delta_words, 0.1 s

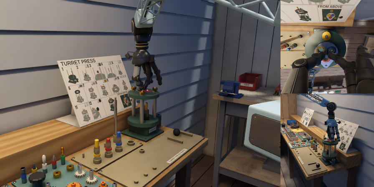R 21 244 1169, 6 100 5, 63 -8 77, 6, tips 0 -18 174, 30 102 174, 0 12 175, -30 95 176. Camera 488, 0 24 97, 100 -2 0

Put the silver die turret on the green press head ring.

R right 0 open 1t500499500i500502499m500501500r500500500
